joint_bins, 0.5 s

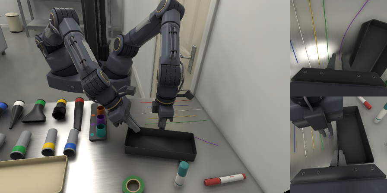R joints -44 74 -22 53 47 47 105, 548 276 34, 6 62 -78, 100 -10 0, 3. L joints 28 38 19 82 -35 62 -84, 518 372 19, -1 0 -100, 100 6 -1, 18. Torso joints 481. Camera 1072 266 528, -83 5 -56, 1 100 7

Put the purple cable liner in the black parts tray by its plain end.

128 129 128 127 128 128 128 0 128 130 128 126 128 128 128 43 128
